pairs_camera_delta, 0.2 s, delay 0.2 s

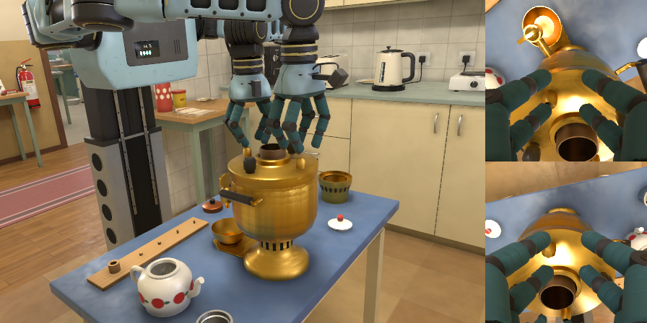R 100 -36 649, 6 94 32, -77 25 -59, 26, tips 19 -21 131, 19 21 131, -19 20 131, -19 -20 131. L 20 -52 791, 6 95 32, 94 -16 30, 26, tips 19 21 131, 19 -21 131, -19 -22 131, -19 21 131. Base. Camera 476, -6 -94 -33

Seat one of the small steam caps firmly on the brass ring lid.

R: position x=+1 y=+0 z=+0 rotation rx=+0.0 ry=+0.0 rz=+0.1 grip=-1 thumb thumb_x=+0 thumb_y=+0 thumb_z=+0 index index_x=+0 index_y=+0 index_z=+0 middle middle_x=+0 middle_y=+0 middle_z=+0 ring ring_x=+0 ring_y=+0 ring_z=+0 | L: position x=-1 y=-25 z=-8 rotation rx=+0.3 ry=+0.0 rz=-0.1 grip=+1 thumb thumb_x=+0 thumb_y=+0 thumb_z=+0 index index_x=+0 index_y=+0 index_z=+0 middle middle_x=+0 middle_y=+1 middle_z=+0 ring ring_x=+0 ring_y=+0 ring_z=+0 | base forward=+0 left=+0 turn_left=+0.0
